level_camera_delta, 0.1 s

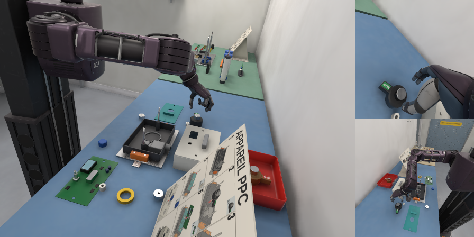R 137 411 809, 0 100 0, 100 0 -9, 51, tips 13 7 104, 20 71 105, 5 71 105, -8 33 55, -18 33 50. Base. Camera 1358, 6 50 86, 99 -11 0

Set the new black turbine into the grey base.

R500509508500515500499t500501500i500500500m500501500r500500500l500500500 B500500500
